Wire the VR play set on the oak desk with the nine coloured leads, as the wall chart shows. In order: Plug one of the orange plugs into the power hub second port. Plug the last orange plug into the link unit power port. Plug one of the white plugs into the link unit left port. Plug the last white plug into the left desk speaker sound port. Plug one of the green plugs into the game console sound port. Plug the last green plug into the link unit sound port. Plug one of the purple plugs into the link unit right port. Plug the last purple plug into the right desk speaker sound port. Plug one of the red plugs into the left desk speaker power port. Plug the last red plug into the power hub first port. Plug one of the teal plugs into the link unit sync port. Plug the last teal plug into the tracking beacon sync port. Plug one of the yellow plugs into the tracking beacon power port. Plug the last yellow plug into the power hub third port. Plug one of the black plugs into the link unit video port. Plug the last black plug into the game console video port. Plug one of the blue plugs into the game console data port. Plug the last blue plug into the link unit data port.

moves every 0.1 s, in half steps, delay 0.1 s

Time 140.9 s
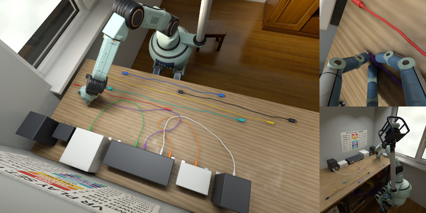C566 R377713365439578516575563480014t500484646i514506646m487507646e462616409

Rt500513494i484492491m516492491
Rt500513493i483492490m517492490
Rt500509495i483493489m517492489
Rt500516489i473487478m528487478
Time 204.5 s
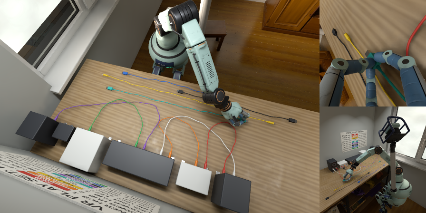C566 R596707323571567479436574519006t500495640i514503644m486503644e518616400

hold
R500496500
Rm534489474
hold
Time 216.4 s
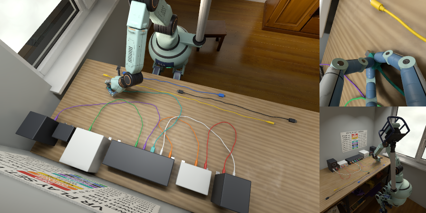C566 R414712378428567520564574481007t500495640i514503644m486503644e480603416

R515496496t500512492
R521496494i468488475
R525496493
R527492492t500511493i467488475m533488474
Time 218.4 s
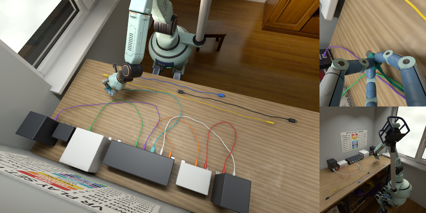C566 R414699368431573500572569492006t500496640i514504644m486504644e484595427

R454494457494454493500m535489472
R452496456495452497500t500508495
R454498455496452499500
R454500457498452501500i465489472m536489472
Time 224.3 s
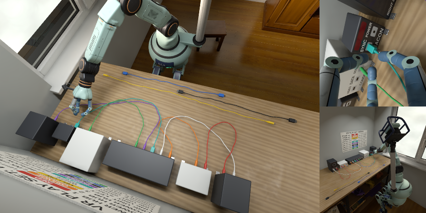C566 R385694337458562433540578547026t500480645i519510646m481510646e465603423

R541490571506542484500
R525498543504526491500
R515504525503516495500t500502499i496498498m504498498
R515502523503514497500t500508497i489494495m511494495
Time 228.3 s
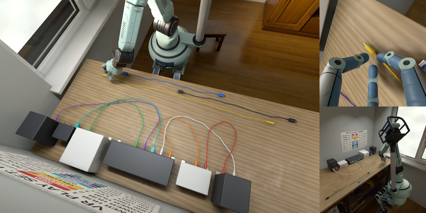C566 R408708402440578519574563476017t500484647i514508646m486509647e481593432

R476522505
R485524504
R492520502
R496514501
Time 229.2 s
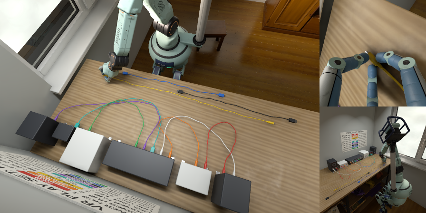C566 R403713403441578520574563475016t500484647i514507646m486507646e477596429

Rt500504498i495499498m504499498
Rt500510495i488495494m511495494
Rt500515492i482491489m518491489
Rt500512493i483491489m518491489
Rt500505498i486494492m514494492
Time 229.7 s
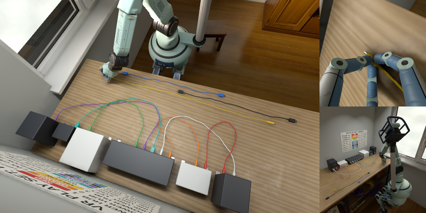C566 R403714403441578520574563475002t500494641i510503643m490503643e477596428

Ri487497494m513497494
Rt500504498i486496492m514496492
Rt500505497i485496491m515495491
R500498500t500506497i484495491m516495491
R500494500i483495490m517494490
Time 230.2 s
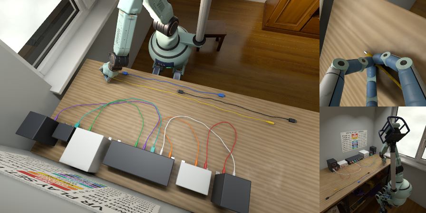C566 R403714403441578520574563475002t500494641i510503644m490503644e477596429

R500492500t500507496i482494489m518494489
R500492500i481493488m519493488
R500492500t500508495i480493487m520493487
R500486500t500509495i480491486m520491486
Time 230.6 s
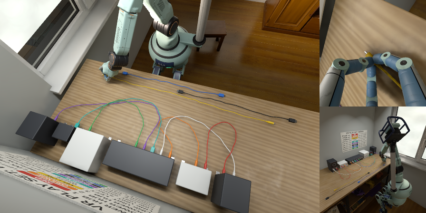C566 R403712403441578520574563475001t500495641i510503644m490503644e478595430

R500482500t500509494i479491485m521491485
R500480500t500510494i478490484m522490484
R500478500t500510493i477490483m523490483
R500476500t500511493
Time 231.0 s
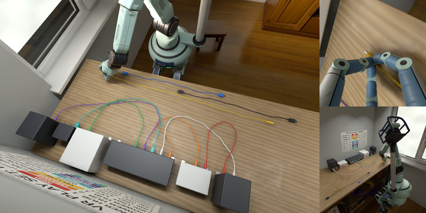C566 R403708403441578520574563475001t500495641i510502644m490503644e480594432

R500482500t500511492i476489481m524489481
Rt500512492i475489480m525489480
R499498498i474488480m526488480
Rt500513492i473488479m527488479
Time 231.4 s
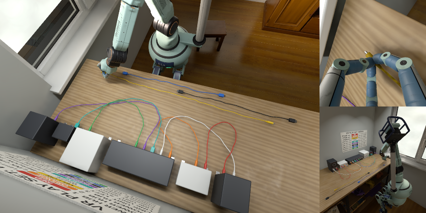C566 R403705403441578521574563475000t500496641i510502644m490502644e481593433

R500500500t500514491i472488478m528487478
Rt500514490i472487477m528487477
Rt500515489i471487475m529487475
R499490498498498501500
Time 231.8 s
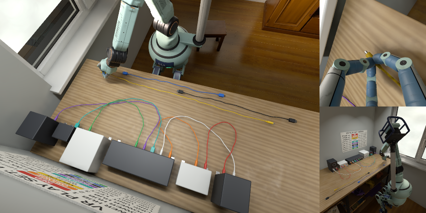C566 R403705403441578521574563475000t500496641i510502644m490502644e481593433

R497470497493494506500
R493458490490488509500
R490454480489476512500
R484462467489468512500
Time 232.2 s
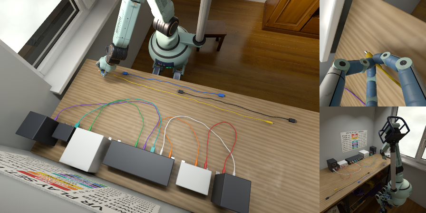C566 R402698401436576512572565477000t500497640i510502644m490502644e486590440

R476468453489462512500
R471476442490458509500
R469484434493456506500
R465490429497454503500
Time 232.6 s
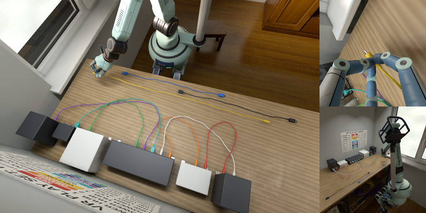C566 R396692390431571487572569493000t500497640i510502644m490502644e486589441

R463494428499454502500
R458496418501450502500
R452500406502440501500
R454502411502444501500
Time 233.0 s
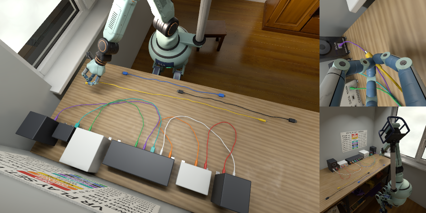C566 R388691372439570464569570520000t500497640i510502644m490502644e478593435

R465500435501460502500
R472500448501466502500
R469504442501462502500
R465512435503458503500
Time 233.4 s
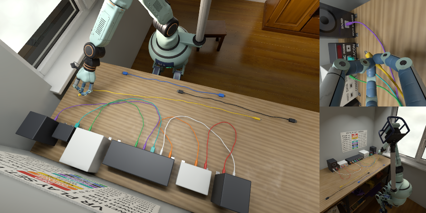C566 R382693358452571448558570542000t500497640i510502644m490502644e468599430

R466518433507454502500
R469524436509456502500
R472528439509458502500
R475528443511460503500
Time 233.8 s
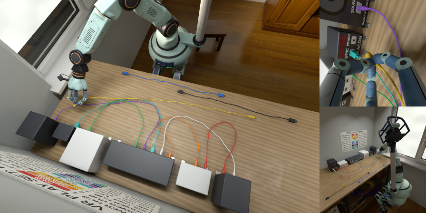C566 R375697344470574440540567562000t500497640i510502644m490502644e455609422

R479528450511466503500
R484528459507476502500
R485528463503486503500
R490522472499494502500
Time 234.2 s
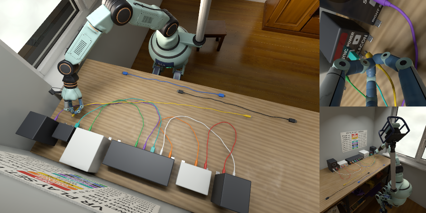C566 R371703333482578440524563574000t500497640i510502644m490502644e447620416

R496510487
hold
hold
R500500500
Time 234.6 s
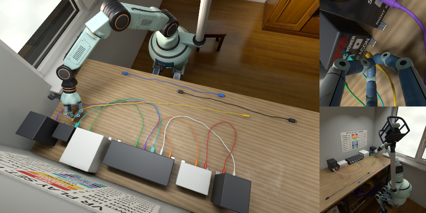C566 R370705331482577439522563574000t500497640i510502644m490502644e446622415

R498500492500498500500
R495500483499496502500
R491500477499496502500
R492500479
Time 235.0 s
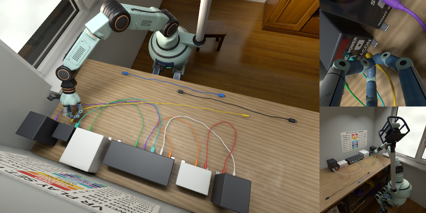C566 R370706328483577439520564574000t500497640i510502644m490502644e445624414

R496500485
R497500488
R497500490
R497500490
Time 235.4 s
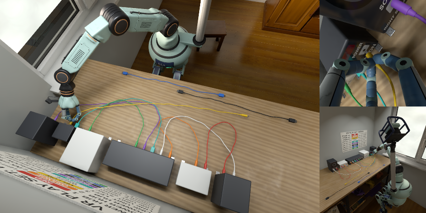C566 R368705325483577439520564574000t500497640i510503644m490502644e444627413

R498500492
hold
hold
R498500492
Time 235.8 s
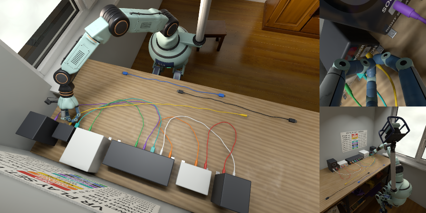C566 R368705324483577439520564574000t500498639i510503644m490503644e444627413

R497500490
R497500488
R497500488t500512491
R500500492t500505496i478489483m522490483
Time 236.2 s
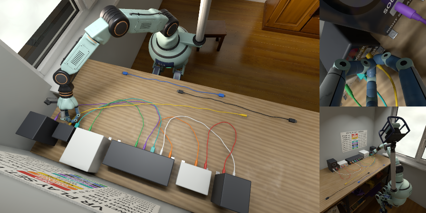C566 R368705324483577439520564575000t500499639i510504644m490503644e443628412

R501500496498500501500t500492504i494498496m507499496
R502500501490500503500t500483507i506505502m494506502
R504502507481500506500t500483507i508507503m492508503
R506506515473502508500i509507503m491508503
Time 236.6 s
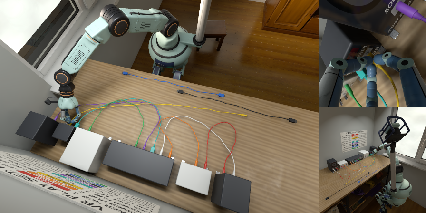C566 R369705324482572434519569570015t500484645i514507645m486507645e444626413

R506510519465502510500i507506502m495504502
R506512519462502511500t500499500i502501501m499501501
R505510517462504511500t500501500
R503510518463504511500t500506498i493496497m506497497
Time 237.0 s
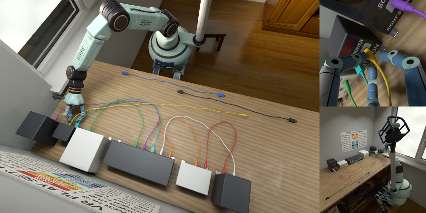C566 R370707327476551418514586549026t500480647i519511647m482510647e444623416

R501508516469502509500t500505500i495497500m505497500
R500504508481502506500t500504500i496498500
R501502502i498498501m502499501
Rt500505498i493496497m506496497
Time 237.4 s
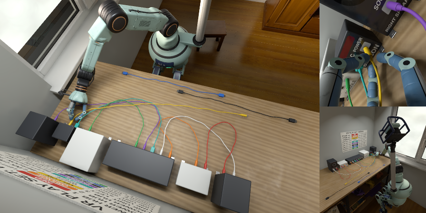C566 R370708330473537411511593536014t500485646i514508647m487508647e442625416

Rt500512494i485492491m514491491
Rt500503501i497498501m503498501
Rt500495503
Rt500501500i497499499m503498499
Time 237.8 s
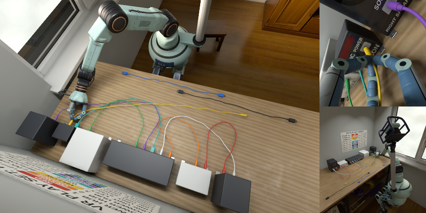C566 R370708330473537411511593536005t500489646i509505646m491505646e442625416

Rt500505498i494496496m507496496
Rt500507497i493496495m508496495
Rt500504498i495498497m506497497
Ri495498498
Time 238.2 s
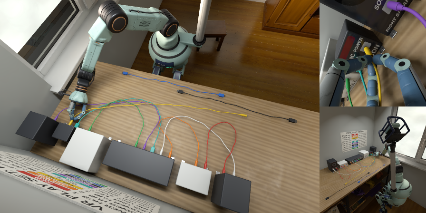C566 R370708329473537411511593536002t500490645i508504645m492504645e442625416

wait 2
R498498499
R496496495
R495496491
R496496487
R497498482t500503499
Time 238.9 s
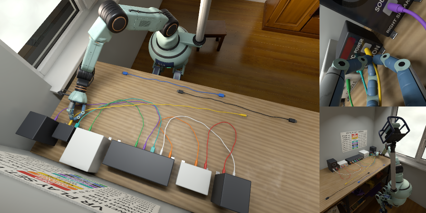C566 R370707329473537411511593536002t500491645i508504645m492504645e442625416

R498500480i494497497
R498500480t500504499i493496497m507496497
R496498480t500504498i492495496m508495496
Rt500505498i491494495m509494495
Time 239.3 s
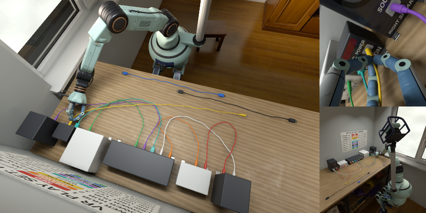C566 R369707327473538411511593536002t500492645i508505645m492505645e442626416

R498500486t500506497i490494494m510493494
Ri489493494m511493494
R498500486t500507497i488492493m512492493
hold
R499500490t500502498i493495495m507495495
R500500494t500494500i502500499m498500499
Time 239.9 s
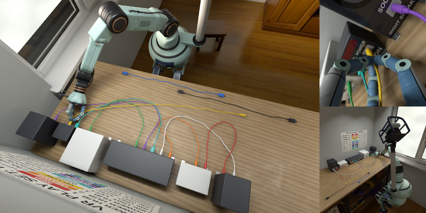C566 R369707327473538411511593536002t500493644i508506645m492506645e442626416

R501500498t500488502i508504501m491504501
R502498499t500487503i510505502m490505502
R501496504t500492502i509505502
R503490510i504502501m496502501
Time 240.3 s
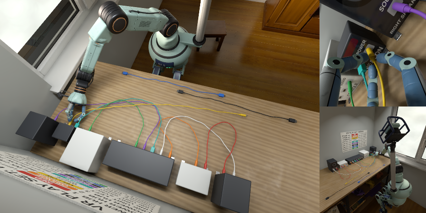C566 R370706327473537411511593536023t500480647i517510646m484510646e443625416

R515478523
R529464535502498501500i499499500
R553458539505488503500
R578460538507478502500
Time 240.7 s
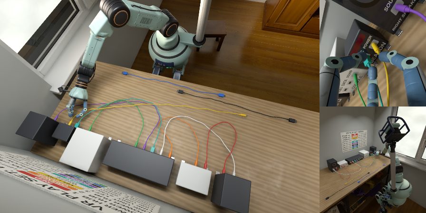C566 R377700334475538411509592537025t500480647i518510646m482510646e448616420

R599468534509472504500
R616474527510468505500t500504500i497498500m503498500
R622482519512466505500t500507498i493496497m508495497
R625488514512466505500t500503500i498499500m503498500
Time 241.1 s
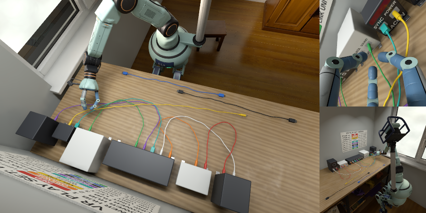C566 R400694340493544411497589545018t500483646i515508646m485509646e459605426

R627492509511466503500t500508497i491495496m509495496
R627496507511466503500t500499501i502501502m498501502
R627496507512466505500
R629496507512464505500
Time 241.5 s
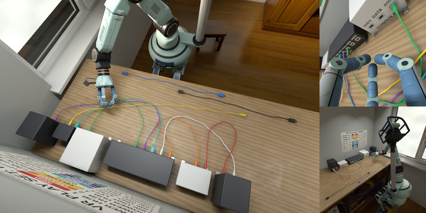C566 R428693342511551415482585549013t500485646i513507646m487507646e470598429

R627494507512464505500m498501500
R625496508511466503500t500499500
R627496507511466503500
R628496505512466505500
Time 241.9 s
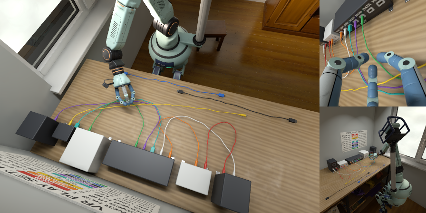C566 R456692344529559424467580550017t500483647i515508647m486508646e480593434

R630494504512466505500
R629496507512466505500
R627496507512464505500
R627496507513466502500
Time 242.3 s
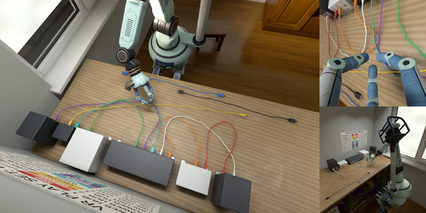C566 R484692346543566439451574546017t500483647i515508647m486508646e488590438

R629494507513466502500
R631496506512466505500
R628496505510466505500
R628494505511466503500
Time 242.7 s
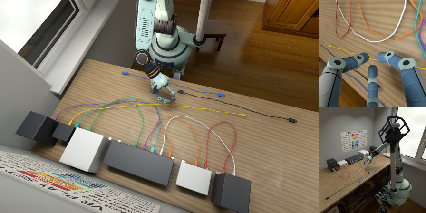C566 R512691347553573456438568539017t500483647i515508647m486508646e491589440

R627496507511466503500
R626498505512466505500
R618500506509474504500
R606500505506482500500
